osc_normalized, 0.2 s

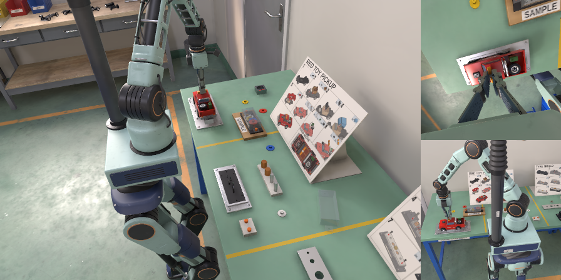R 259 436 116, -1 0 -100, 1 -100 0, 9. Base. Camera 107 -812 835, 10 77 -63, 98 -20 -9

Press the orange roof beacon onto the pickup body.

[0.003, 0.000, -0.028, 0.000, 0.000, 0.000, 1.00, 0.000, 0.000, 0.000]
